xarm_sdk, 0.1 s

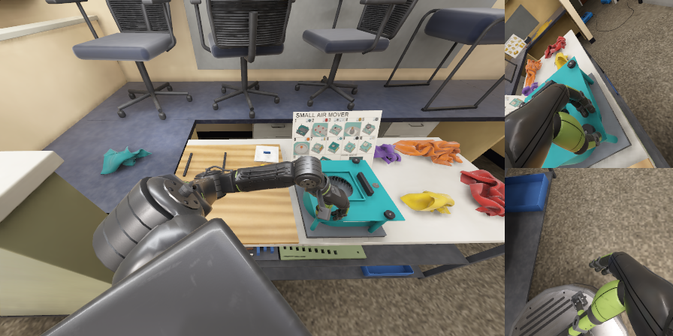R 140 -260 500, 16 70 -69, 54 -65 -53, 96, tips 15 -12 123, 21 106 124, 4 106 125, -13 107 122, -28 104 102. L 432 115 913, 0 -1 -100, -78 63 -1, 33, tips 16 -23 124, 24 -71 126, 7 -71 125, -10 -40 66, -21 -39 59. Base. Head 50 47. Camera 71 61 1425, 44 53 -73, 77 -64 0
right.set_servo_cartesian([140.4, -259.8, 500.4, -142.6, -29.2, 19.5])
right.set_gripper_position(850)
right.move_thumb(15.0, -12.1, 123.0)
right.move_index(21.1, 105.7, 124.2)
right.move_middle(4.0, 106.4, 125.3)
right.move_ring(-12.5, 106.8, 121.6)
right.move_little(-28.1, 104.4, 102.2)
left.set_servo_cartesian([432.3, 115.2, 913.1, -179.6, -0.3, -128.8])
left.set_gripper_position(292)
left.move_thumb(15.6, -22.7, 124.5)
left.move_index(23.5, -70.6, 125.6)
left.move_middle(6.6, -70.7, 125.0)
left.move_ring(-9.9, -40.2, 65.9)
left.move_little(-21.3, -38.7, 59.5)
base.move(0.0, 0.0, 0.0)
head.move(50.3, 46.6)

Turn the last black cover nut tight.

right.set_servo_cartesian([140.5, -260.1, 500.2, -142.6, -29.2, 19.5])
right.move_thumb(14.9, -12.0, 123.1)
right.move_index(21.1, 105.6, 124.3)
right.move_middle(3.9, 106.3, 125.3)
right.move_ring(-12.6, 106.7, 121.6)
right.move_little(-28.2, 104.3, 102.2)
left.set_servo_cartesian([448.4, 142.4, 913.2, -179.5, -0.2, -128.7])
left.set_gripper_position(285)
left.move_thumb(15.1, -23.3, 124.3)
left.move_index(23.6, -70.5, 125.5)
left.move_middle(6.0, -70.8, 124.9)
left.move_ring(-10.0, -40.2, 66.0)
left.move_little(-20.6, -38.8, 58.9)
base.move(0.2, -0.1, 0.0)
